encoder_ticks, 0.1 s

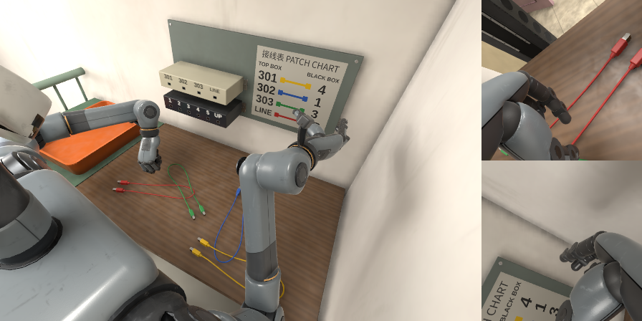R joints 25 12 -15 134 -16 -78 126, 588 -167 436, 84 54 2, 53 -81 -23, 96, tips 17 -13 122, 29 106 123, 6 107 125, -18 107 121. L joints 17 77 -23 97 -82 97 37, 425 338 96, 30 -4 -95, 89 38 26, 14, tips 17 -25 123, 25 -68 125, 6 -44 75, -13 -40 67. Torso joints 601. Base. Camera 81 -277 733, 61 40 -68, 58 -81 5
2328,2184,1882,3569,1861,1161,3484,96,17,-13,122,29,106,123,6,107,125,-18,107,121,2243,2928,1786,3155,1113,3155,2468,14,17,-25,123,25,-68,125,6,-44,75,-13,-40,67,601,0,0,2048

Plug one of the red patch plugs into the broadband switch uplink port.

2327,2185,1882,3569,1862,1161,3483,96,17,-13,122,29,106,124,6,107,125,-18,107,121,2299,2903,1728,3113,1092,3214,2609,15,17,-25,123,25,-67,125,6,-44,74,-13,-41,67,601,0,0,2048
